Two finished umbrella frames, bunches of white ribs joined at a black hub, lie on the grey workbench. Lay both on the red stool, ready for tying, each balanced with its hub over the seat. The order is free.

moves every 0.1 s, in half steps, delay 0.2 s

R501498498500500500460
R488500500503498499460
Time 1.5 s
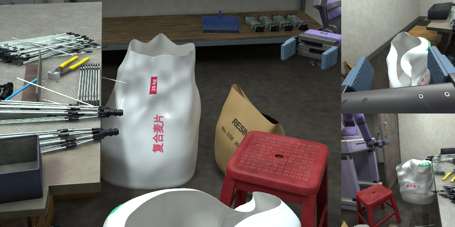C527 R577604525433507426426503568094e598512615

R468502500504494498460
R440504500507490492479
R416508503511486488500
R399510505516486484500
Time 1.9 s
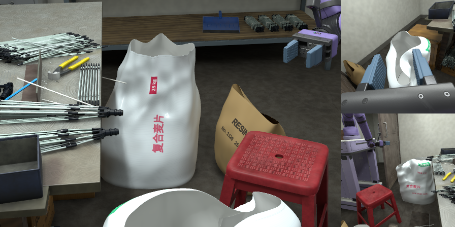C527 R572604525435509425424503565046e597510614

R391512505519490479500
R386514507522496473500
R389516509524502470500e484462443
R388516510527510469500e482470442
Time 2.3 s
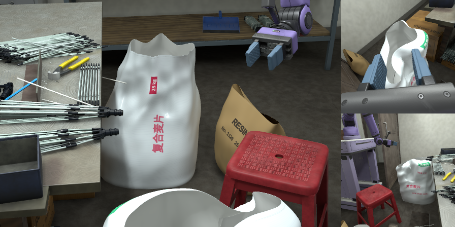C527 R549607526445527421420507559046e594498603

R388518510527516472500
R388518510527522472500
R387520512526530474500
R387520512525534475500
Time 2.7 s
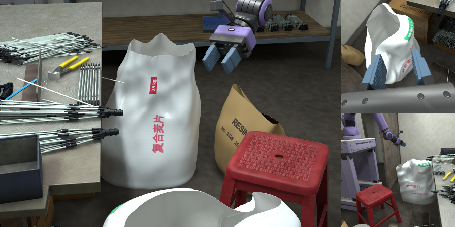C527 R524611528448553433427512567046e590492590

R387522512522538478500
R386522514520542481500
R385524516518546485500
R385524516516546488500
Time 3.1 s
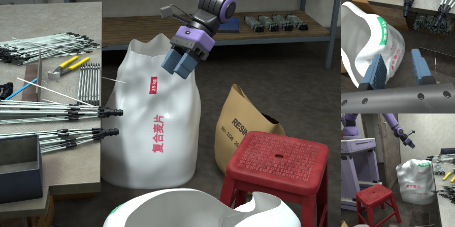C527 R499616531445572458449511585046e583494577

R386524514513546494500
R391524514512544500500
R403520509509540505500
R422514508508532507500
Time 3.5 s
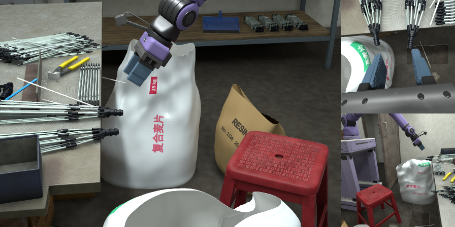C527 R473621534441579485481505598046e576505561

R443510507505524507500
R468506505503514506500
hold
hold
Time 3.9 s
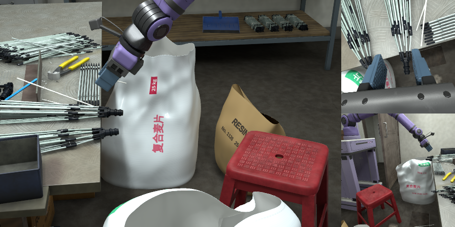C527 R458624536436577501502501600046e571519546

hold
R503500499
hold
hold
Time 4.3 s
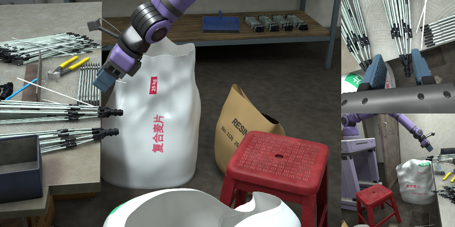C527 R457624536436577502503500600046e571521543

R504496500
hold
hold
hold
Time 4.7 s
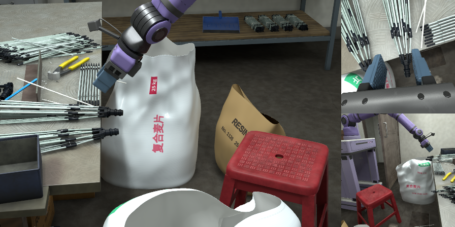C527 R457624536436577502503500600046e571521543

R511512504500502500500
R521530507
R528546507502502501500
R528556507502504501500
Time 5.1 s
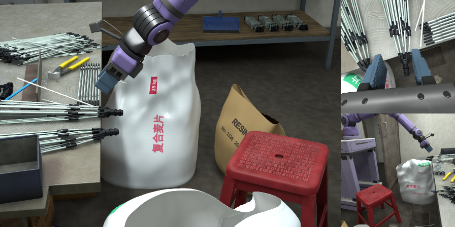C527 R459626536436577502504500600046e571521542

R524562507
R514558508500502500500
R507544504500502500500
R504532500
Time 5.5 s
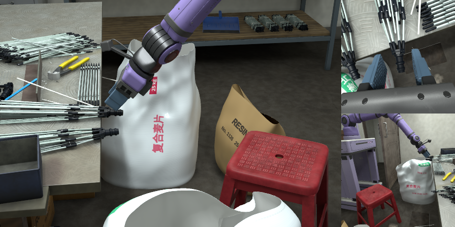C527 R464639538436577504506500600046e571527534

R503514499
hold
hold
hold
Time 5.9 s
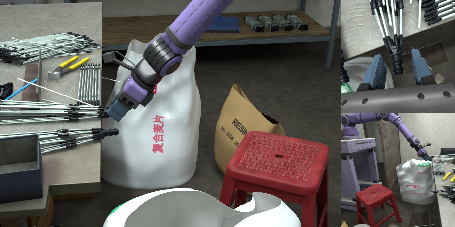C527 R464645538436577504506500600046e571534533

hold
R500496500
hold
hold
R503496499
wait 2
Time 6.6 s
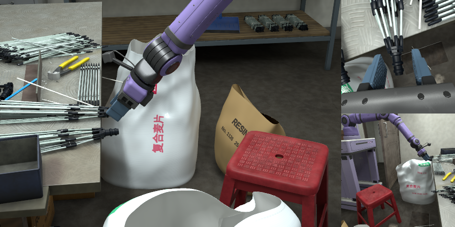C527 R464645538436577504507500600046e571534533

R500498500500500500460
R500498500500500500460
R503496499500500500466
R503496499
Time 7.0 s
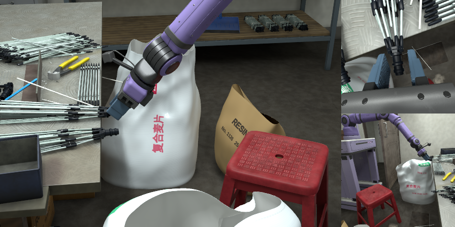C527 R464645538436577504507500600023e571534533

R513498498
R531498499
R550496496e508472440
R563496494e514470430
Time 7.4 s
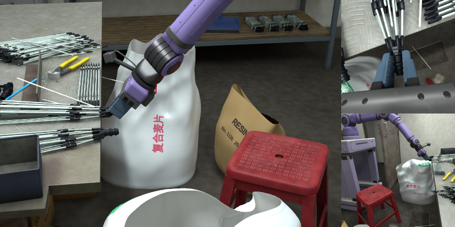C527 R466645538436577504506500600018e571533532

R561496498e515478428
R548494500
R530496501
R513498501
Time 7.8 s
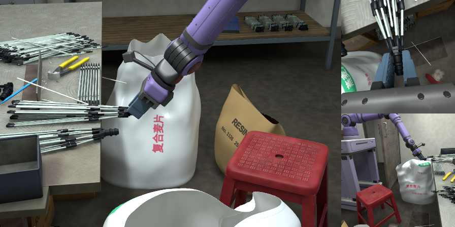C527 R478645537436577504506500600018e574527517

hold
hold
hold
hold
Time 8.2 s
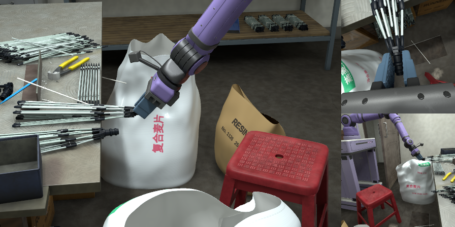C527 R480645537436577503505500600018e575525514

R500498500500502500540
R500498500500502500540
R503496499500502500540
R503496499500500500521
hold
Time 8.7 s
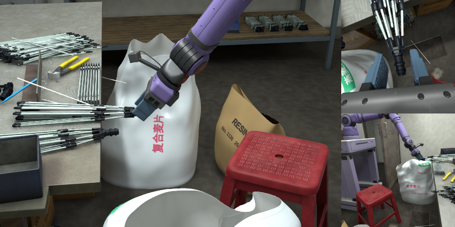C527 R480645537436577504506500600052e575526514

hold
R491496500
R473492499500502500500
R456494500500502496500
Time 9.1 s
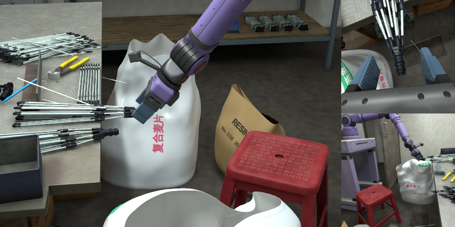C527 R480645537436577504506500600073e575525514

R442496501499500493500
R431494504499500490500
R427496502499500490500e488570643
R434496506498498492500e498590597
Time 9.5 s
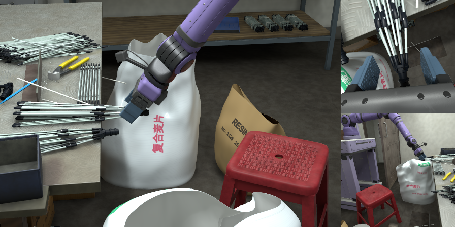C527 R469645537439579505507499600073e571530536

R452506503498498495500e503588548
R471508507
R488506505
hold
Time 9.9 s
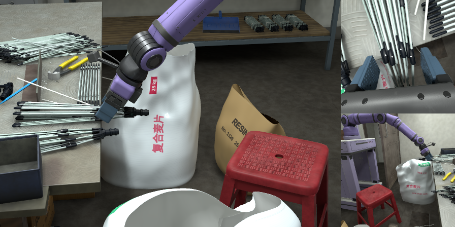C527 R457645538444583504507500600073e570544548

R501496494500500500500
hold
hold
hold
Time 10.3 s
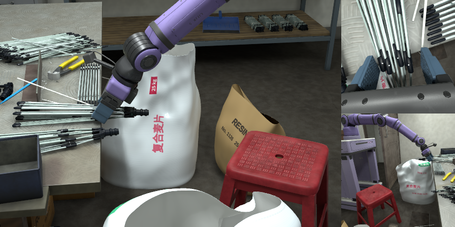C527 R456646539444583504507500600073e571548550

hold
R502498497
hold
hold
R503496499
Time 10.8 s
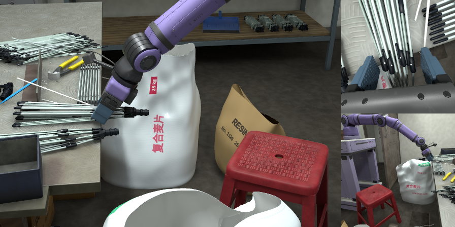C527 R456646538444583504507500600073e571548549

hold
R503496499500500500460
R503498499500500500460
R503498499500500500460
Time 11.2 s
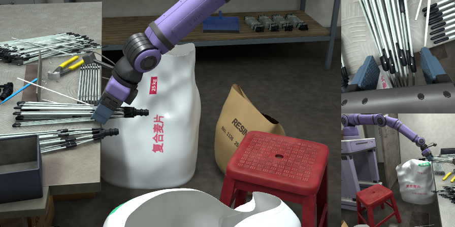C527 R456646538444583504507500600071e571548549

R503498499500500500490
R502496501500500500490
R503478499499500502490
R507454499
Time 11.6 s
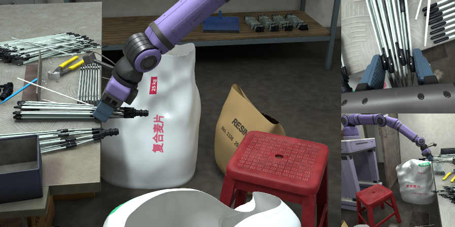C527 R456646538444583504507500600050e571548549

R513444498
R519452499
R514472499
R507486499
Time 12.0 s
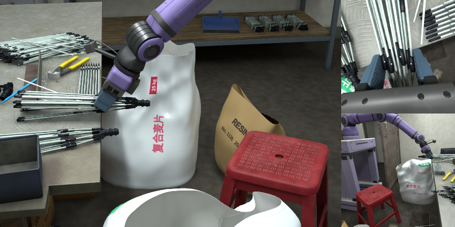C527 R458638538444582504507500600050e570538550

hold
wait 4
R502496501
hold
hold
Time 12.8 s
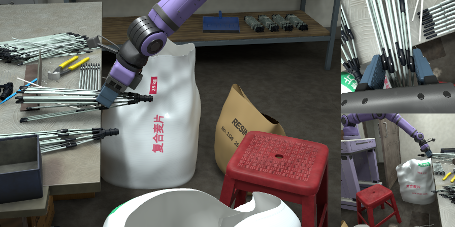C527 R459635538444583504507500600050e570532550

hold
R526496499500498500500
R553494500500496500500
R582492501500492500500
R604494506500488500500
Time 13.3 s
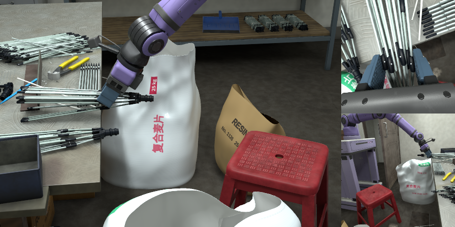C527 R461635538444583503506500600050e570530550

R618494512500486500500
R620496515501484498500e521434415
R618498519501482498490e519450437
R619502521500482500490e518464453
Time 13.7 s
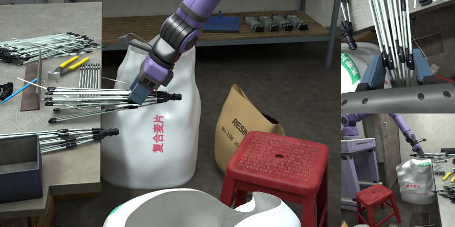C527 R481634539443582498498501600049e573511535

R616508518500480500490
R613516516500478500500
R608536513499474502500
R602556510501472503500
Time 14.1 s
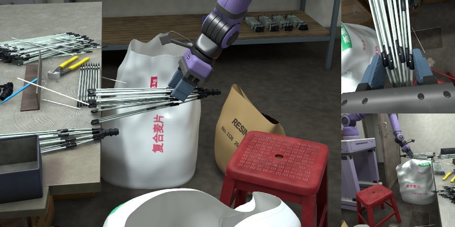C527 R506635544444582490484501599049e577502523

R588572506501470503500
R579582506498468503500
R576590508496468502500
R569590512497470505500
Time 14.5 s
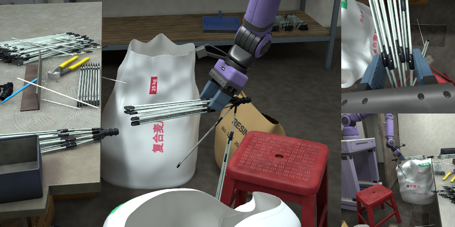C527 R528646546446581479464500593049e576510520

R567590520497468505500e486606524
R566588526498468503500e490606529
R566586533499466502500e495604536
R567584540500464500500e501604539
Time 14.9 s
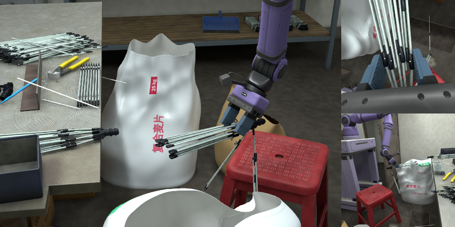C527 R543667549450579465442500582049e572532525

R569582548500462500500e507604541
R566574554501460498500e511598541
R562568556502458497500e516590537
R558560556504458498500e518582533
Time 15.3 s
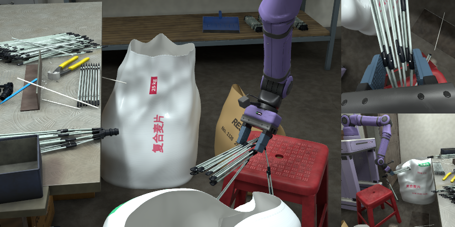C527 R559688559463579451420500560049e573559535

R555550554504458500500e519574527
R549542555504456500500e520568525
R544536552503456499500e519554531
R542532551503458499500e514536552
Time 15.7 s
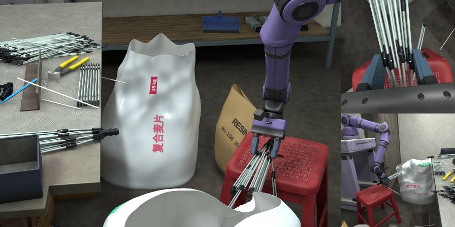C527 R570700569480580444406500535049e576573540

R538526551503458499500e509516565
R533522551503456499500e507508568
R527516550502456501500e510510556
R523512548502458501500e510510547
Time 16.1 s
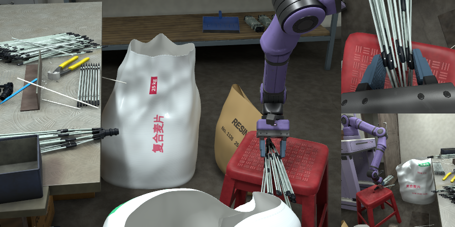C527 R579707581499582442400500502049e579581550

R521508549502458501500e510510540
R519506548500456500500e509508537
R518504545500456500500e510508531
R517502544500456500500e509512517
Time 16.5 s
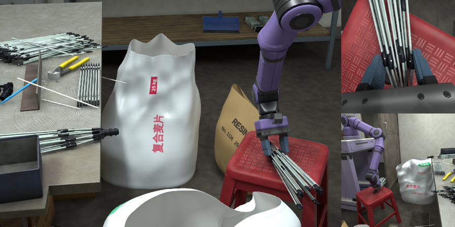C527 R585711592517582446405500470049e581583561

R518500542500456500500e507514508
R516500541500456500500e506506515
R516500541500456500500e505506512
R517500539500458500500e505510503
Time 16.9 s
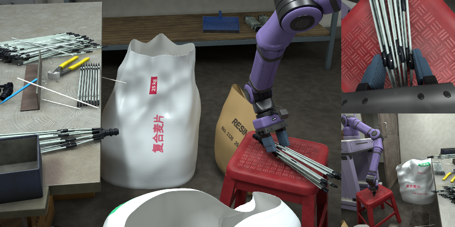C527 R588712602534582454420500440049e583585566

R517500539500458500500e505506507
R515502538500458500500e504504509
R512506532500464500500
R508508523500474500500
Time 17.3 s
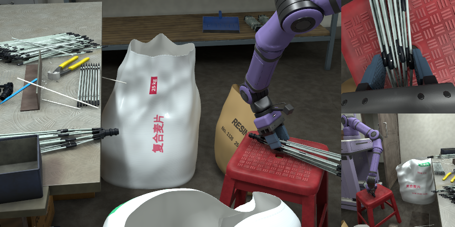C527 R592712611547582468444500417049e584586568

R504510514502484501500
R503510506502492501500e505508507
R503506502
hold
